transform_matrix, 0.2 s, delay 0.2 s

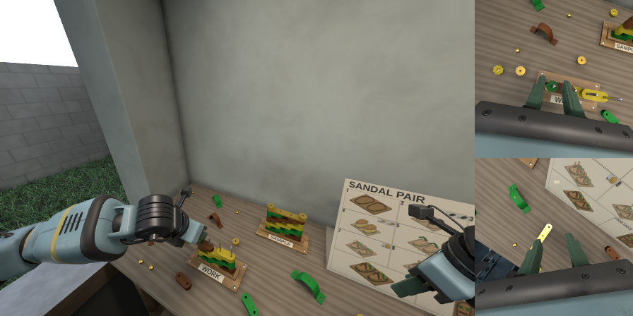R 428 -296 180, 22 13 -97, 50 -86 0, 40. L 516 191 125, 53 -15 -84, -27 -96 0, 29. Base. Camera 194 15 548, 89 15 -43, 16 -99 0
right matrix: 0.834 0.504 0.225 0.428 0.488 -0.863 0.129 -0.296 0.259 0.002 -0.966 0.180; gripper: 0.040
left matrix: 0.805 -0.275 0.526 0.516 -0.233 -0.961 -0.147 0.191 0.546 -0.004 -0.838 0.125; gripper: 0.029
base: 0.000 0.000 0.000

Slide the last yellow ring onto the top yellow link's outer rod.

left matrix: 0.892 -0.276 0.357 0.520 -0.258 -0.961 -0.098 0.211 0.371 -0.004 -0.929 0.184
